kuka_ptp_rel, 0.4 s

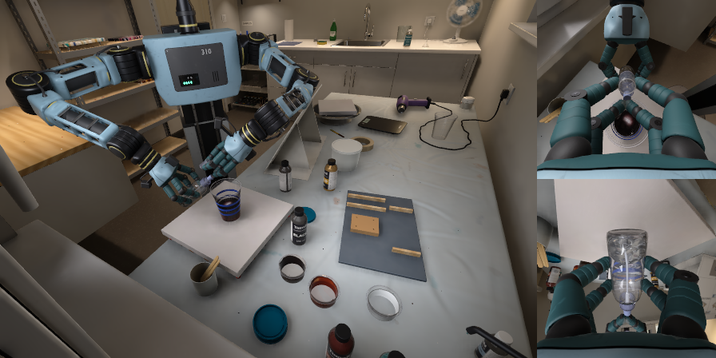R joints 87 60 -110 111 -80 33 59, 473 -118 149, 21 60 -77, -94 33 0, 35, tips 18 -25 130, 19 27 131, -19 27 131, -19 -25 130. L joints 68 21 -70 71 115 -72 19, 497 -52 229, -26 -74 -62, -94 34 0, 14, tips 19 16 130, 19 -15 130, -19 -6 131, -19 4 131. Torso joints 713. Base. Camera 1125 -91 602, -78 25 -57, 34 94 -6

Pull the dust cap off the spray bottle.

R: GRIP(20.7)
R: SET_thumb({thumb_x 0.0, thumb_y -0.1, thumb_z 1.0})
R: SET_middle({middle_x 0.0, middle_y -0.8, middle_z -1.2})
R: SET_ring({ring_x 0.0, ring_y 0.0, ring_z 1.3})
L: PTP_REL {A1 -0.71, A2 -0.53, A3 -0.48, A4 0.53, A5 -0.62, A6 1.19, A7 0.36}
L: GRIP(0.1)
